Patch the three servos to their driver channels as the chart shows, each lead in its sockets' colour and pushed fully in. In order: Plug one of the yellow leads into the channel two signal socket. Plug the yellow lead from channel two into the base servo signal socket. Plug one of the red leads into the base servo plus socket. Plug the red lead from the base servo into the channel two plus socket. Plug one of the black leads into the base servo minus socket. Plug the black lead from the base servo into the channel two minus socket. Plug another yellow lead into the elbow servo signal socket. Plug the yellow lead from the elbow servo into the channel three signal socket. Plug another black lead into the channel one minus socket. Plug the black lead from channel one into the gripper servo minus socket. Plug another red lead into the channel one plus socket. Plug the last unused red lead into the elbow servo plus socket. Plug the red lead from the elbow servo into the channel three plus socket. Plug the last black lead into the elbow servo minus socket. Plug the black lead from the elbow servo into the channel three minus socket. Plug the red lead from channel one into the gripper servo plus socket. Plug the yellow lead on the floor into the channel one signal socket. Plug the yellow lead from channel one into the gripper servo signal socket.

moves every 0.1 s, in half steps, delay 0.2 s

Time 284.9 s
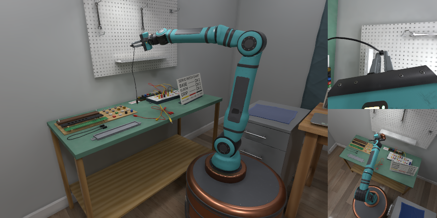C520 R444506601408521533477403495010

R502542532460522523500
R502544532462524522500
R505544531460524521500
R505546531460524521500
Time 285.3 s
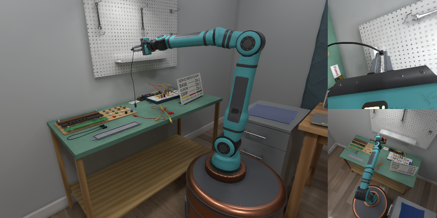C520 R443513606410517540490402519010

R507546531460524521500
R508548531461526519500
R510548530462526520500
R511548529461528517500
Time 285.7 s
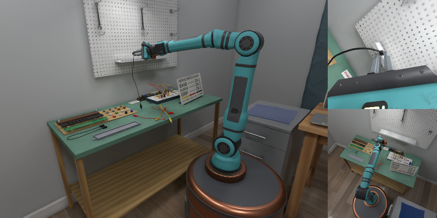C520 R444521611414516548506409541010

R513548528460528518500
R515548529461528517500
R516550529461528517500
R518552528462528517500
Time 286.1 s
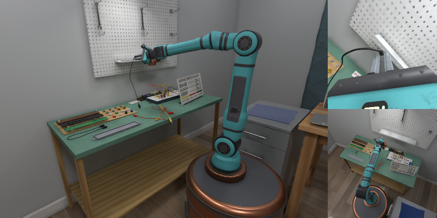C520 R446529616420519557522421557010

R519554527461528515500
R520554526461530515500
R522554527462530514500
R523554526462530513500
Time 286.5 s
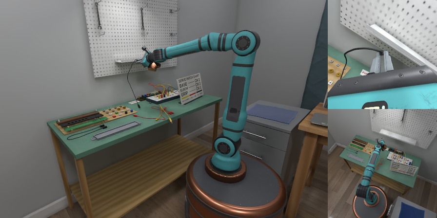C520 R448537621427525564538438568010

R525554527462530515500
R526554526462532514500
R526554528463532513500
R527554530462532513500
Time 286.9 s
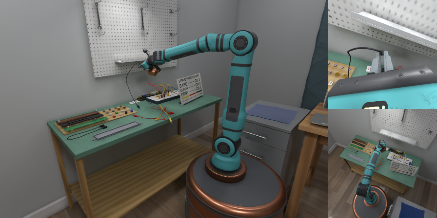C520 R452546626436534569554456572010

R527554532461532512500
R530556532462532511500
R532556533463534510500
R534554534463534511500
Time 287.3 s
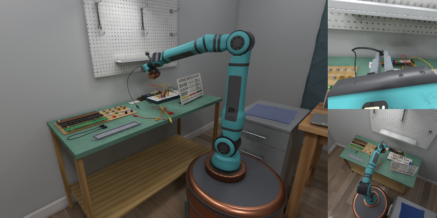C520 R456555631446545571569476568010

R536554537463534510500
R538556538464534511500
R542558541464536510500
R547560544464536509500
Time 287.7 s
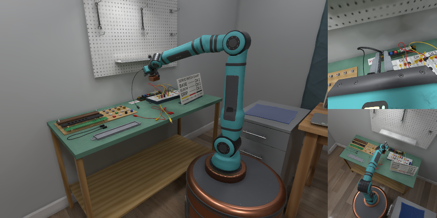C520 R461565637456556570582493557010

R555566555468534505500
R565572563473532503500
R578576575479528498500
R586578580485526495500
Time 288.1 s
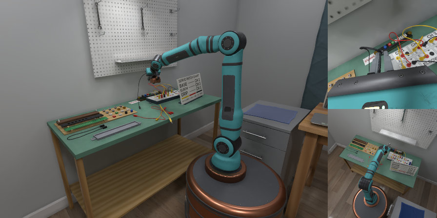C520 R469575645467567566591505541010

R589582583489522491500
R586588577489520489500
R566596560489514488500
R546596539489510488500
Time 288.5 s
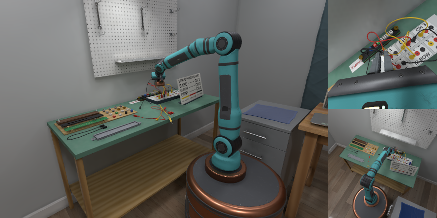C520 R483589658478574564596505528010

R524588519490506491500
R511570507492502492500
R504548501493500494500
R502528499
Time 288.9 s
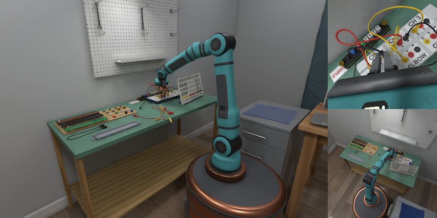C520 R488603663485578560597501524010

hold
hold
hold
hold
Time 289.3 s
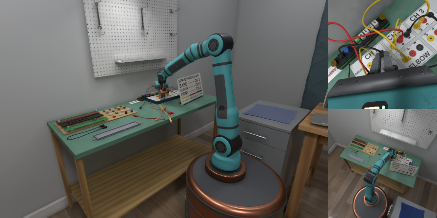C520 R489607663486580559597500524010

hold
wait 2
R499496498
hold
hold
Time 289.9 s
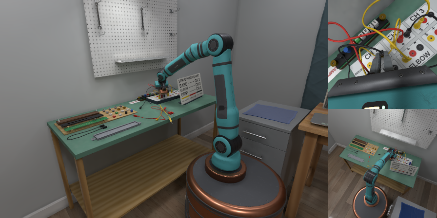C520 R488607663486580559597500524010

hold
hold
R502500499498500499490
R502502501
R501506502
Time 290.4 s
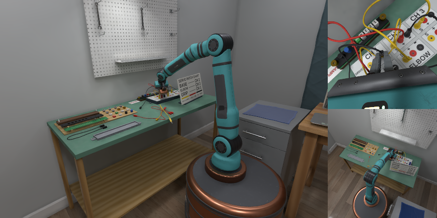C520 R488607663486580559597500524010

R499508502
R500512500
R501512498
R501512498
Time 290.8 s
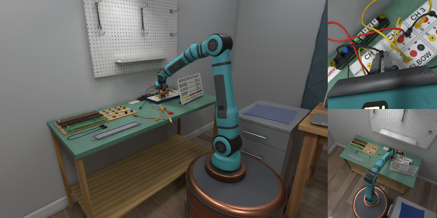C520 R488609664486580558597500524010

R502514499
R502516499498500499500
R502518499
R502516499
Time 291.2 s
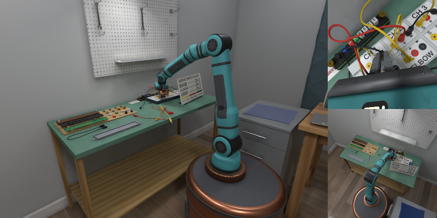C520 R488611663486580558597500524010

R502520499
R502524501
R502524501
R501498498500500500500
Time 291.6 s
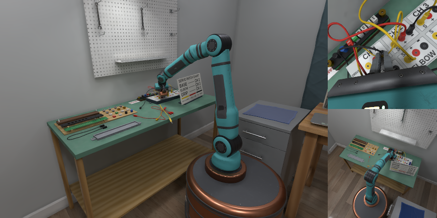C520 R488612663485580559597500524010

R502498499498500499500
hold
R502498499
hold
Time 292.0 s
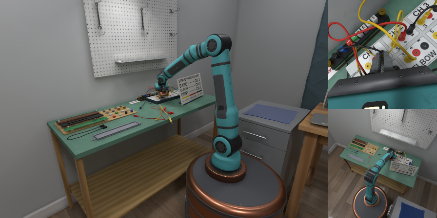C520 R488612663485580558597500524010

hold
R502498499498502499510
R502498499498502499509
hold
R500496500500500500500
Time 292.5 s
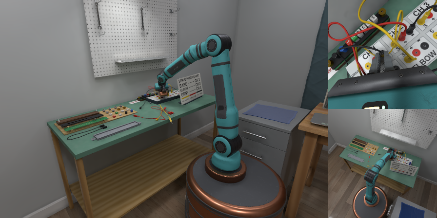C520 R488612663486580558597500524020

hold
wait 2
R504478491502500500500
R507456481505498503500
R513426466509498506500
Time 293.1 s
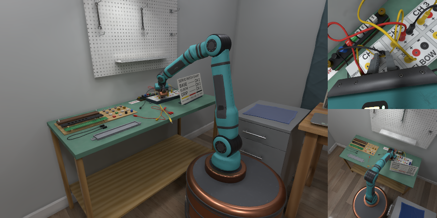C520 R488612664486580558597500524019

R520402456512498509500
R526386447513498512500
R531378440515496512500
R520388435519486513500
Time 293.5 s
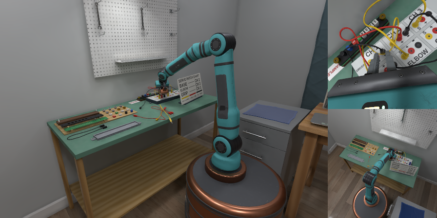C520 R490601659482577561597502525019

R507408436522478510500
R499440454517478507500
R498468474
R500488489504494501500
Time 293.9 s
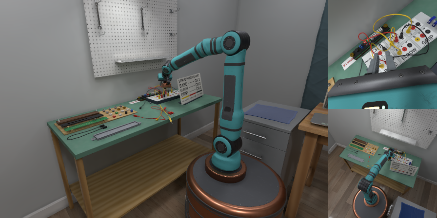C520 R493584649473569567594506532019

hold
hold
hold
R490488483508486501505
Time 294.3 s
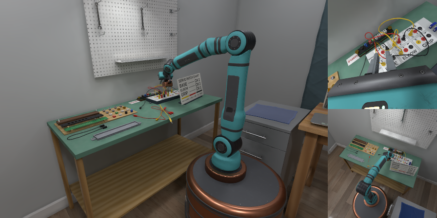C520 R493582647469567568593506536019

R481478468519474501500
R471474455526464500500
R466474450530460501500
R463480450531458501500
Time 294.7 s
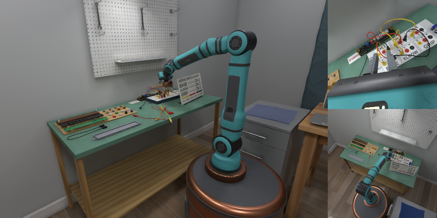C520 R491580644464563569590504544024

R461482452532458498500
R462486453534458497500
R462488454534460496500
R462492455535462497500
